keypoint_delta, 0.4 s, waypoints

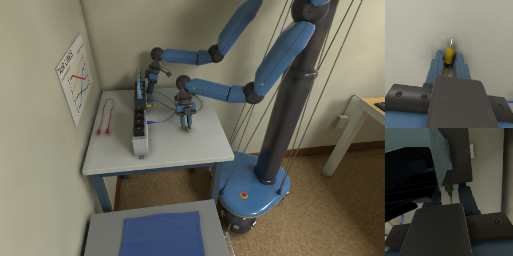R -229 696 1240, -25 97 -5, -17 0 99, 33. L -5 728 935, 8 97 -24, -95 0 -30, 21. Base. Camera 745, 2 62 79, 100 -3 0

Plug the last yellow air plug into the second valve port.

R500500500 L500500500521501507481501495 B500500500
